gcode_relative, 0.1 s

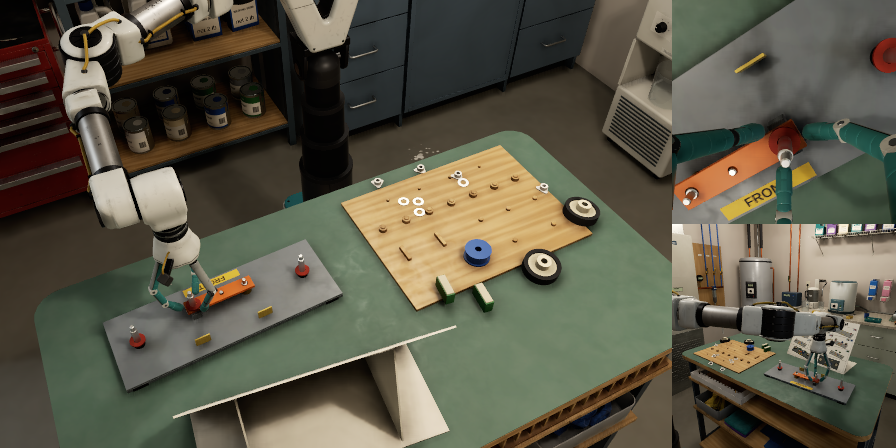R 540 -537 49, 0 0 -100, -85 -53 0, 39, tips 0 -27 199, 23 13 199, -22 13 200. Base. Camera 1349 -593 1066, -62 28 -73, 44 90 -2

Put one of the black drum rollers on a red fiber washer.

G91 G1 X0.0 Y0.4 Z0.6 A0.0 B0.0 C0.0 S42.1
